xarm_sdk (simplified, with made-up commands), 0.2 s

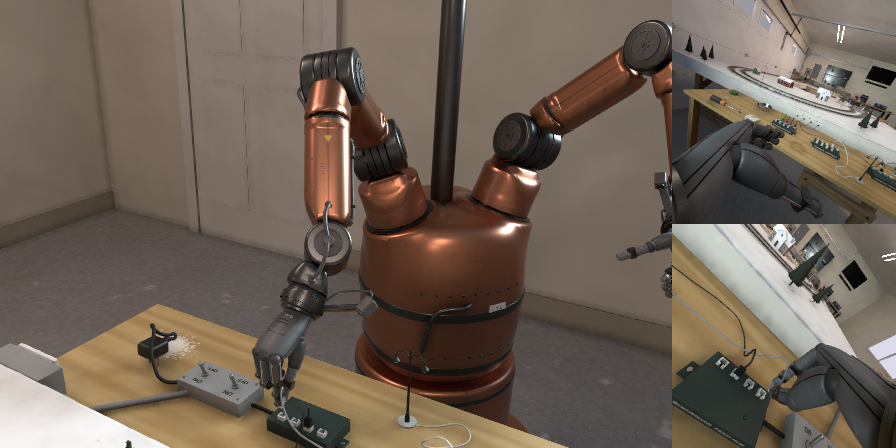R 561 -464 817, 14 -7 -99, 62 -77 15, 0, tips 10 32 104, 14 46 106, 5 38 53, -8 36 47. L 524 114 935, 5 -94 -35, -100 -4 -3, 81, tips 13 10 103, 18 -89 104, 3 -89 105, -11 -90 102. Camera 1307 -566 1358, -91 22 -36, 23 97 0
right.set_servo_cartesian([561.0, -464.3, 817.1, 171.6, -3.5, 39.1])
right.set_gripper_position(0)
right.move_thumb(10.4, 31.9, 104.1)
right.move_index(13.5, 45.6, 106.1)
right.move_middle(5.4, 38.1, 52.9)
right.move_ring(-8.3, 35.6, 47.1)
left.set_servo_cartesian([524.1, 114.1, 935.4, -175.9, -69.5, -91.4])
left.set_gripper_position(850)
left.move_thumb(12.6, 10.3, 103.3)
left.move_index(17.8, -89.0, 104.3)
left.move_middle(3.3, -89.5, 105.3)
left.move_ring(-10.6, -90.1, 102.1)

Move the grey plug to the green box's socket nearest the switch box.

right.set_servo_cartesian([560.3, -464.2, 806.7, 171.6, -3.5, 39.2])
right.move_thumb(13.9, 47.0, 98.6)
right.move_index(17.2, 27.0, 98.3)
right.move_ring(-8.3, 35.7, 47.0)
left.set_servo_cartesian([524.0, 114.0, 935.6, -175.7, -69.5, -91.5])
